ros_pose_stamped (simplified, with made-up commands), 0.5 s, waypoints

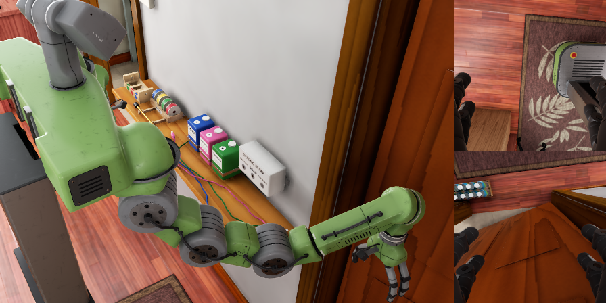R 558 -460 170, 1 0 -100, 15 99 0, 114, tips 18 -65 147, 18 65 147, -18 65 147, -18 -65 147. L 227 448 170, 0 0 -100, 0 -100 0, 126, tips 18 74 147, 18 -74 147, -18 -74 147, -18 74 147. Base. Camera -165 -800 1140, 45 63 -63, 81 -58 1
right_pose: {position: {x: 0.5577, y: -0.4600, z: 0.1695}, orientation: {x: 0.075, y: 0.997, z: 0.000, w: 0.003}}
right_gripper: {position: 0.1138}
right_thumb: {thumb_x: 0.0184, thumb_y: -0.0650, thumb_z: 0.1470}
right_index: {index_x: 0.0184, index_y: 0.0647, index_z: 0.1471}
right_middle: {middle_x: -0.0184, middle_y: 0.0647, middle_z: 0.1471}
right_ring: {ring_x: -0.0184, ring_y: -0.0647, ring_z: 0.1471}
left_pose: {position: {x: 0.2268, y: 0.4485, z: 0.1703}, orientation: {x: -1.000, y: 0.000, z: 0.001, w: 0.001}}
left_gripper: {position: 0.1261}
left_thumb: {thumb_x: 0.0184, thumb_y: 0.0740, thumb_z: 0.1466}
left_index: {index_x: 0.0184, index_y: -0.0741, index_z: 0.1465}
left_middle: {middle_x: -0.0184, middle_y: -0.0741, middle_z: 0.1465}
left_ring: {ring_x: -0.0184, ring_y: 0.0741, ring_z: 0.1465}
base: {forward: 0.0000, left: 0.0000, turn_left: 0.000}

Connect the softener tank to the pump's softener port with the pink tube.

right_pose: {position: {x: 0.4644, y: -0.4486, z: 0.1701}, orientation: {x: 0.166, y: 0.986, z: -0.002, w: -0.001}}
right_gripper: {position: 0.1069}
right_thumb: {thumb_x: 0.0184, thumb_y: -0.0635, thumb_z: 0.1466}
right_index: {index_x: 0.0184, index_y: 0.0637, index_z: 0.1461}
right_middle: {middle_x: -0.0184, middle_y: 0.0637, middle_z: 0.1461}
right_ring: {ring_x: -0.0184, ring_y: -0.0637, ring_z: 0.1461}
left_pose: {position: {x: 0.2273, y: 0.4485, z: 0.1707}, orientation: {x: -1.000, y: 0.000, z: 0.001, w: 0.001}}
